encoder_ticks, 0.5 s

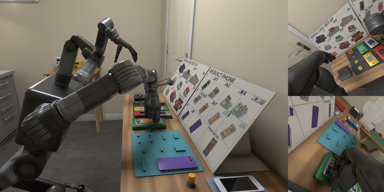R joints 141 -1 -114 77 -68 112 -22, 544 -40 23, 0 -2 -100, -4 -100 2, 9, tips 17 30 106, 18 65 108, 6 43 73, -10 40 65, -21 39 59. L joints 160 62 -76 107 103 -111 49, 419 291 271, 0 0 -100, -100 0 0, 96, tips 15 12 123, 21 -106 124, 4 -106 125, -13 -107 122, -28 -104 102. Torso joints 75. Base. Camera 387 -841 419, 12 94 -31, 99 -13 0
3647,2036,752,2919,1271,3322,1799,9,17,30,106,18,65,108,6,43,73,-10,40,65,-21,39,59,3868,2748,1179,3265,3224,783,2600,96,15,12,123,21,-106,124,4,-106,125,-13,-107,122,-28,-104,102,75,0,0,2048

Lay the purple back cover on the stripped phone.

3655,2034,758,2910,1275,3333,1792,11,18,29,106,17,66,108,6,44,74,-10,40,66,-21,39,60,3867,2749,1179,3265,3223,783,2600,96,15,12,123,21,-106,124,4,-106,125,-13,-107,122,-28,-104,102,75,0,0,2048
